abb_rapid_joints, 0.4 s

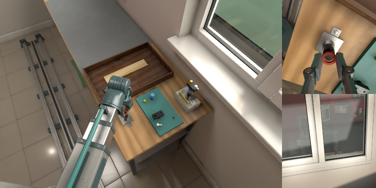R joints -62 92 55 40 0 -92 104, 309 490 864, 0 0 -100, 67 74 0, 26. Torso joints 580. Base. Camera 316 92 1659, 10 52 -85, 98 -20 -1
MoveAbsJ [-62.1,92.3,54.6,39.7,0.0,-92.0,104.2], vmax, fine, tool0;
g_MoveTo 26.3;
Set_torso [580.0];
Set_base [0.0,0.0,0.0];

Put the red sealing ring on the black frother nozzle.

MoveAbsJ [-62.1,91.0,54.8,39.9,0.0,-90.7,104.2], vmax, fine, tool0;
g_MoveTo 0.0;
